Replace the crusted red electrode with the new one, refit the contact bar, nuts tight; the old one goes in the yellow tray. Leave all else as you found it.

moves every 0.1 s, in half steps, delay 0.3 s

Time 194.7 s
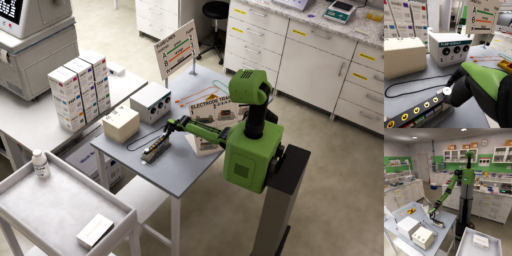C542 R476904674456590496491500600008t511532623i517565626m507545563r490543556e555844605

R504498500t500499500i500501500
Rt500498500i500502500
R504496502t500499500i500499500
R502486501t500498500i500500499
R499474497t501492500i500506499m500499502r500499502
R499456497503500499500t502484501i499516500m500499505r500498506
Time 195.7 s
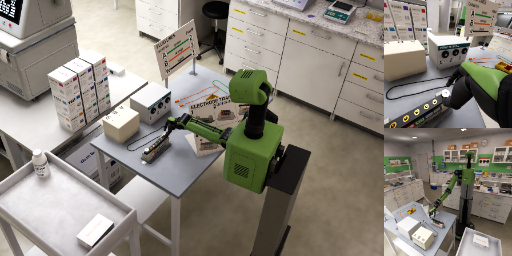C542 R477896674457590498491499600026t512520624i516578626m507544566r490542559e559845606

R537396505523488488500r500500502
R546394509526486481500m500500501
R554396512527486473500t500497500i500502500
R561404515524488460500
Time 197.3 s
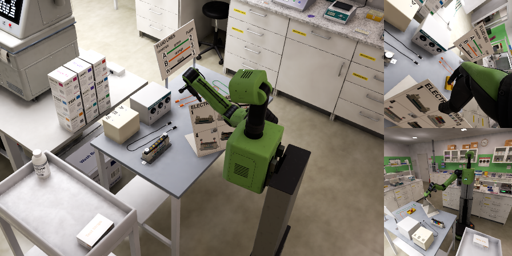C542 R518847687548588501459522589037t515511624i515582626m507543574r490540566e561826627

Rt500497500i501504500m499500504
R500500500t500490501i503512501m499504522
Rt500483500i505515500m498527543
Rt500481499i506518498m500552545
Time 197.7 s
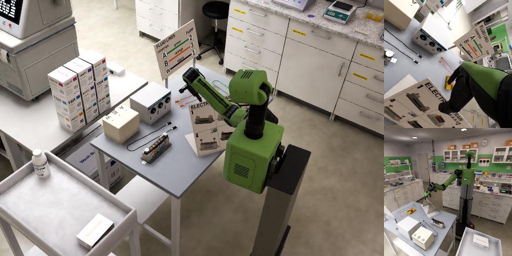C542 R518847687548588501459521589037t515511624i515583626m507543574r490540566e561826627

Rt501486498i506512498m499556528
Rm502536507
Rm501517499
hold
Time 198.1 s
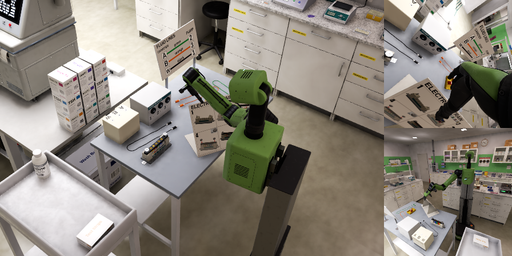C542 R518847687548588501459521589092t515490624i522604625m505589626r490540566e562826627

Rm501504500
hold
hold
hold
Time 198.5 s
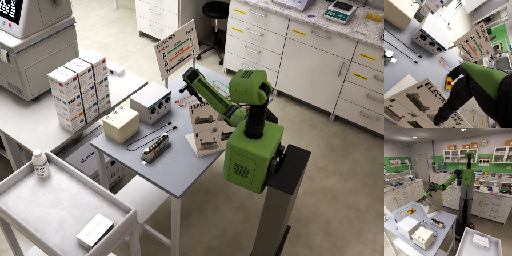C542 R518847687548588501459521589096t516488623i524606624m506606625r490540566e562826627

R500516500t499508501i500492501m500491500
R500532500t499512501i500488501m500487500
R498540499499500502500t500513501i500487500m500487500
R498540499t500513500i500489500m500487500
R500538500t500513500i500488500m500488500
R500532500t500513500i500488500m500488500
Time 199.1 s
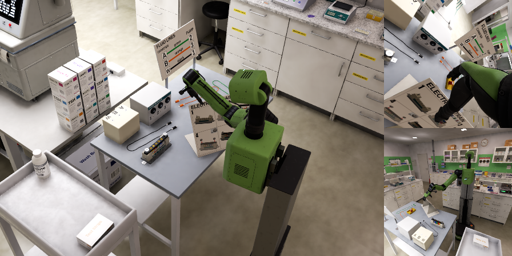C542 R519850687548588501459521589089t515495624i524598626m506599625r490540566e562828626

R498516499t500512500i500488500m500488500
Rt500504500i500499500m500498500
Ri500498500m500498500
R500500500t500502500i500495500m500495500
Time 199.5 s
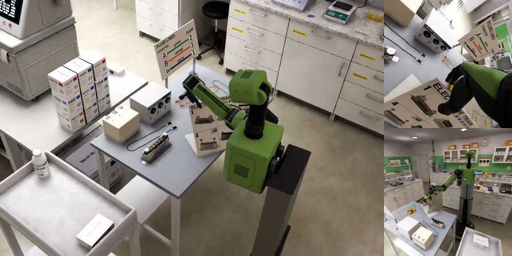C542 R518859687547588501459521589054t515512624i524581625m506582625r490540566e563830624

Rt500503500i500495500m500495500
Rt500504500i500495500m500495500
Rt500504500i500495500m500495500
Rt500504500i500495500
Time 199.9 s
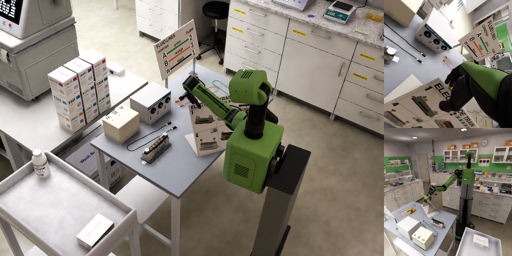C542 R518859687547588501459521589044t515516624i524575626m506576625r490540566e563830624

Rt500504500i500494500m500495500
Rt500504500i500494500m500495500
Rt500504500i500494500m500495500
Rt500505500i500494500m500495500
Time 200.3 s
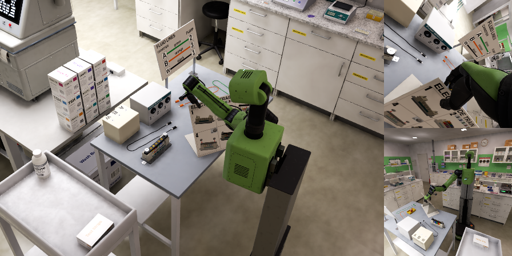C542 R518859687547588501459521589034t515521624i524569626m506570625r490540566e563830624

Rt500505500i500494500m500495500
Rt500505500i500494500m500495500
Rt500505500i500494500m500495500
Rt500505500i500494500m500495500
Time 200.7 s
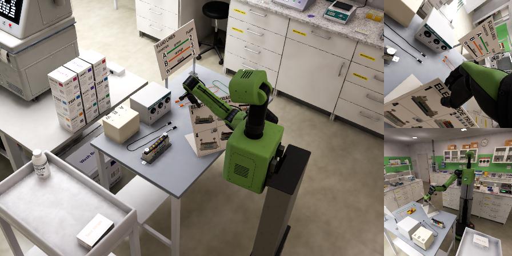C542 R518859687547588501459521589020t515527624i524561626m506563625r490540566e563830624

Rt500505500i500494500m500495500
Rt500505500i500494499m500495500
Rt500505500m500495500
Rt500505500m500495500
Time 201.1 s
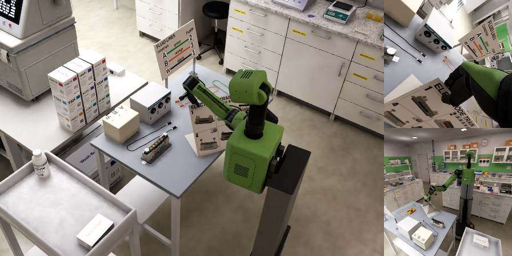C542 R518859687547588501459521589008t515532625i524554626m506557625r490540566e563830624

Rt500505500i499499500
R497500492t500506498i498497499m500497498
R490500483499496502500t501512495i498493497m499495496r500500497
R482500471499492502500t502517493i497491496m499492495
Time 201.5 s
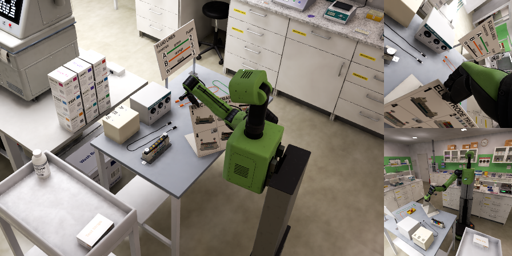C542 R518859687547588501459521589001t515536625i524551626m507553626r490540566e563830624

R475498461498490504500i498492497r500500497
R470498454498488504500i498492497m499491496r500500497
R468498453498486504500
R470498454497488503500r500500497
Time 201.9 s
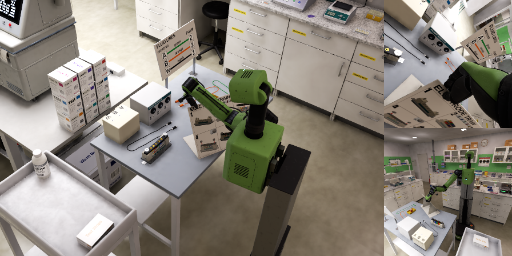C542 R516859682546589502455521587000t515538624i523550625m506553625r490540563e563832623

R468498453496488505500
R468500453496488505500r500501497
R469500452495490507500
R469498452495490507500
